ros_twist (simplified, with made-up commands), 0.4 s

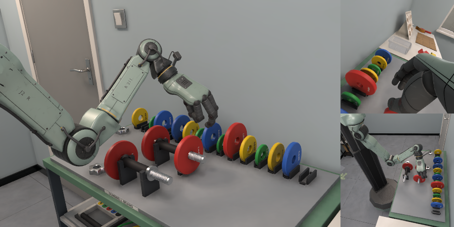R 623 250 186, 24 15 -96, 58 -81 2, 30, tips 19 32 148, 30 81 150, 8 81 150, -13 49 79. Base. Camera 387 -696 554, 13 93 -33, 98 -17 -8

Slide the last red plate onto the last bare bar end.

twist: {linear: {x: 0.213, y: 0.079, z: -0.006}, angular: {x: 0.03, y: 0.02, z: 0.01}}
gripper: {position: 0.031}
thumb: {thumb_x: 0.000, thumb_y: 0.000, thumb_z: 0.000}
index: {index_x: 0.000, index_y: 0.000, index_z: 0.000}
middle: {middle_x: 0.000, middle_y: 0.000, middle_z: 0.000}
ring: {ring_x: 0.000, ring_y: 0.000, ring_z: 0.000}
cmd_vel: {linear: {x: 0.000, y: 0.000}, angular: {z: 0.000}}
